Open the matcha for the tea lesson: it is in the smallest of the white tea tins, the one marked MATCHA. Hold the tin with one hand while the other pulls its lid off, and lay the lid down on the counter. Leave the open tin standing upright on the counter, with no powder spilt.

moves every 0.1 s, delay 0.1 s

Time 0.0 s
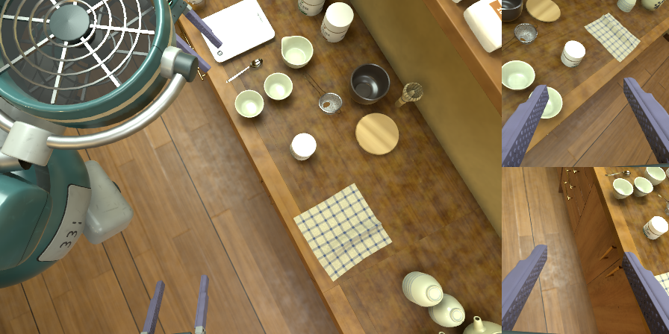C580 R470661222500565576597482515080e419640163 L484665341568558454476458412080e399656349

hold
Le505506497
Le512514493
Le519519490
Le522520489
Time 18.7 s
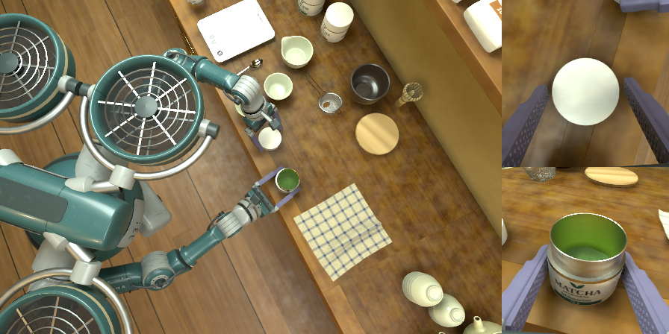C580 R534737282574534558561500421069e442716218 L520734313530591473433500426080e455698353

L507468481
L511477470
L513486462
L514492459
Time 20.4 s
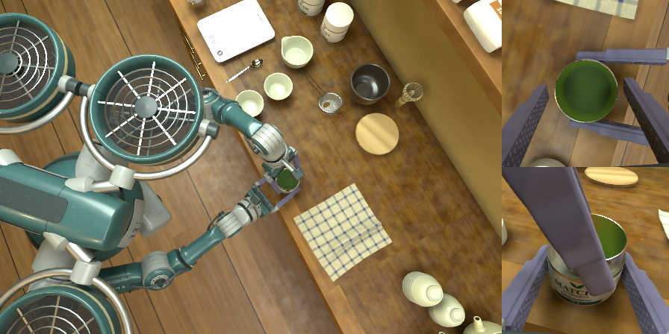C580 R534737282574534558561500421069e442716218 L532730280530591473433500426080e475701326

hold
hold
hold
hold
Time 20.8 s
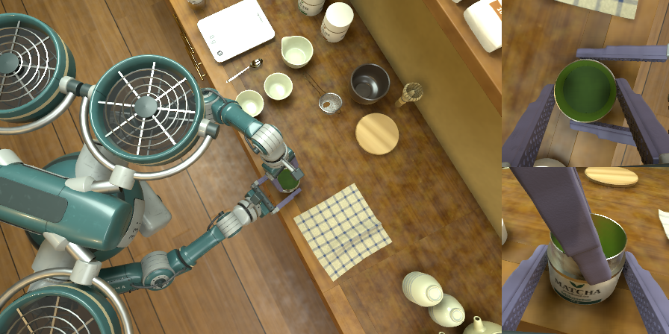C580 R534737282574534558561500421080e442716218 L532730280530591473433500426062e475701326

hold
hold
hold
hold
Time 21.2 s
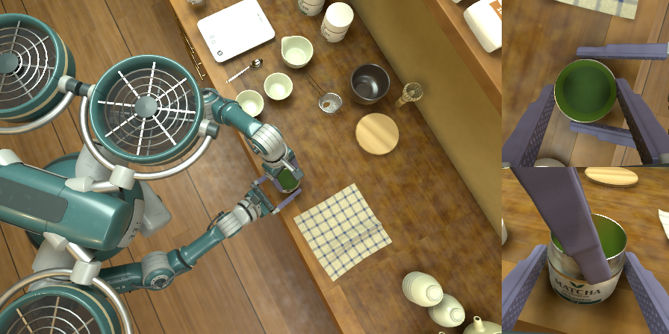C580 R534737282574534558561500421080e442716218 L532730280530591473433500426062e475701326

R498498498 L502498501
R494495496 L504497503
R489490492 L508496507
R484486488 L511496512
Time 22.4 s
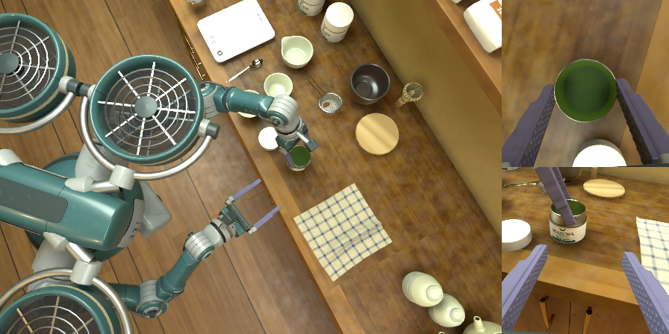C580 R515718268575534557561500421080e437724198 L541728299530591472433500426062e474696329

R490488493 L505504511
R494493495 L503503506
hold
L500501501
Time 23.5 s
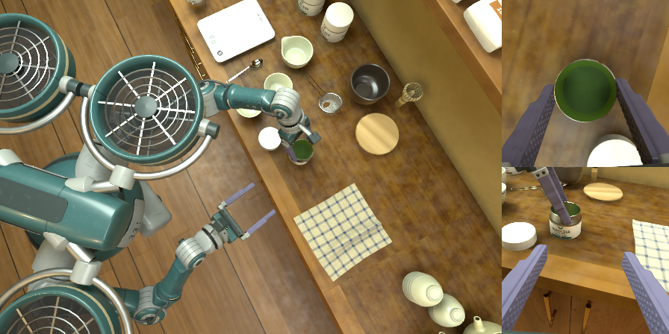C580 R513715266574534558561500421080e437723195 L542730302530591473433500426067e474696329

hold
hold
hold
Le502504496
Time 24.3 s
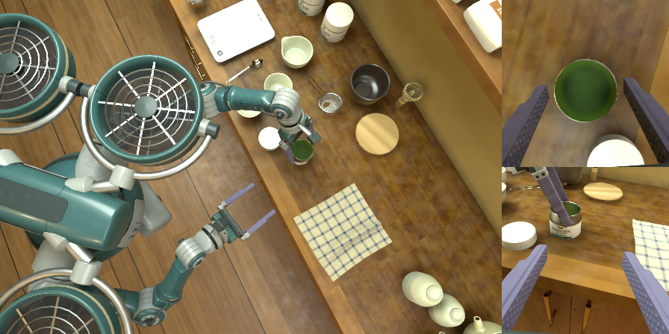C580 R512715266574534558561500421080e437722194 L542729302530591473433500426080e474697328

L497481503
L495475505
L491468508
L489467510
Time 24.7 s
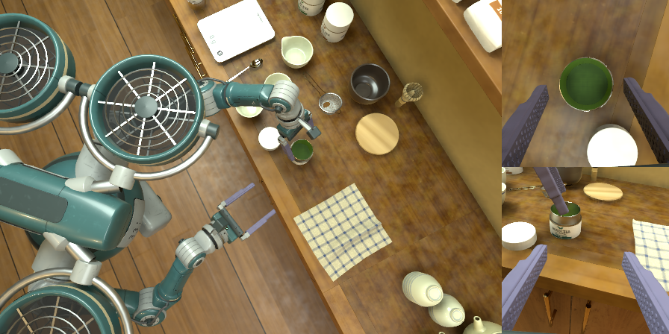C580 R513715266574534558561500421080e437722194 L540719304530591473433500426080e474692329

L490473509
L493483506
L497492502
hold
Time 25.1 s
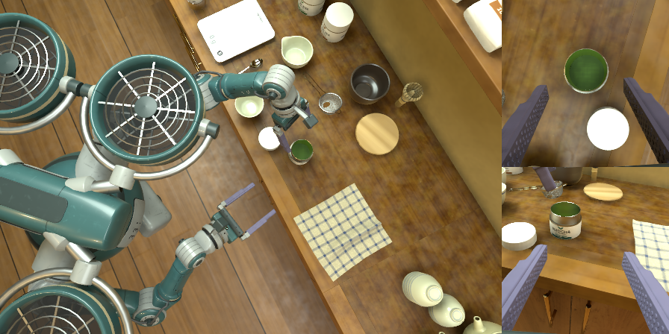C580 R513715266574534558561500421080e437722194 L537711306530591473433500426080e474688330

hold
hold
hold
hold
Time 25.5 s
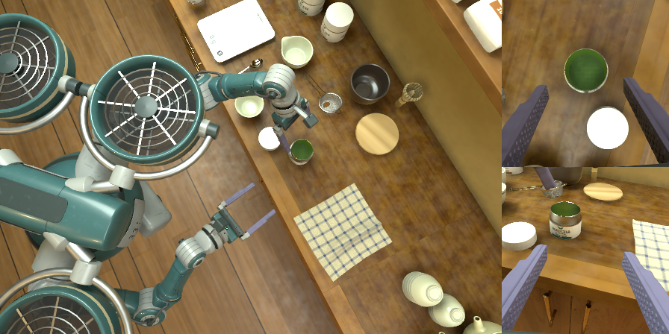C580 R513715266574534558561500421080e437722194 L537711306530591473433500426080e474688330

hold
hold
hold
hold
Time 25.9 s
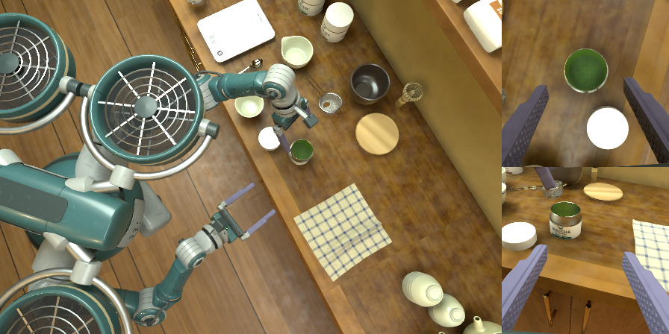C580 R513715266574534558561500421080e437722194 L537711306530591473433500426080e474688330

done
